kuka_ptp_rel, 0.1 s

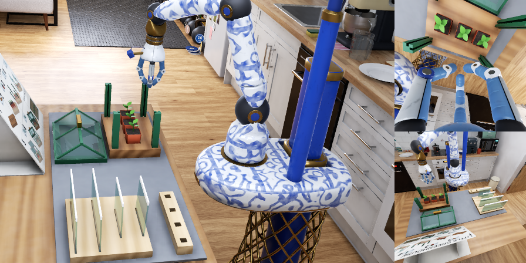R joints 9 13 -43 106 11 64 44, 345 -290 1103, 3 0 -100, -17 -98 0, 16, tips 0 -16 146, 13 8 145, -13 8 145. Torso joints 576. Base. Camera 709 1489 1873, -27 -85 -46, -96 24 12

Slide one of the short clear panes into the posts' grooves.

PTP_REL {A1 -2.61, A2 -2.42, A3 1.55, A4 2.71, A5 -1.93, A6 -1.27, A7 0.34}
GRIP(21.8)
